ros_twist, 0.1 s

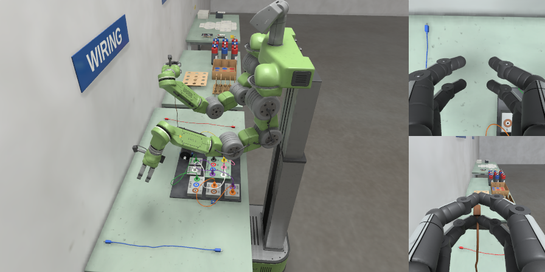R 526 -238 1311, 6 -99 -12, -100 -6 1, 0, tips 18 -2 145, 18 7 146, -18 8 146, -18 -8 147. L 572 330 1042, 40 1 -91, 0 -100 -1, 30, tips 18 23 147, 18 -23 147, -18 -23 147, -18 23 146. Base. Camera 234 1224 1925, 7 -80 -59, -100 -8 0

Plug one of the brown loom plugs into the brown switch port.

right_twist: {linear: {x: -0.010, y: 0.012, z: 0.006}, angular: {x: 0.00, y: 0.00, z: 0.00}}
right_gripper: {position: 0.000}
right_thumb: {thumb_x: 0.000, thumb_y: 0.000, thumb_z: -0.010}
right_index: {index_x: 0.000, index_y: -0.005, index_z: -0.015}
right_middle: {middle_x: 0.000, middle_y: 0.000, middle_z: -0.010}
right_ring: {ring_x: 0.000, ring_y: 0.000, ring_z: -0.010}
left_twist: {linear: {x: -0.008, y: 0.010, z: 0.001}, angular: {x: 0.00, y: 0.00, z: 0.00}}
left_gripper: {position: 0.030}
left_thumb: {thumb_x: 0.000, thumb_y: 0.000, thumb_z: 0.000}
left_index: {index_x: 0.000, index_y: 0.000, index_z: 0.000}
left_middle: {middle_x: 0.000, middle_y: 0.000, middle_z: 0.000}
left_ring: {ring_x: 0.000, ring_y: 0.000, ring_z: 0.000}
cmd_vel: {linear: {x: -0.076, y: 0.175}, angular: {z: 0.00}}
